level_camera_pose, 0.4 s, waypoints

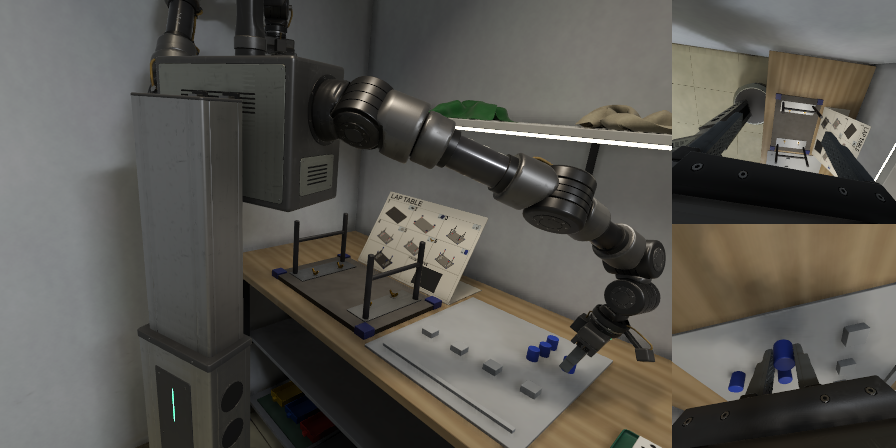R 560 521 762, -24 94 25, -77 -3 -64, 26. L -200 -71 1340, 0 100 0, 83 1 55, 110. Base. Camera 573, 2 29 96, 100 -6 0
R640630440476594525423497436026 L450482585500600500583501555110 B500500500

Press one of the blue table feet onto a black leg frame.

R609618464463592511431481430000
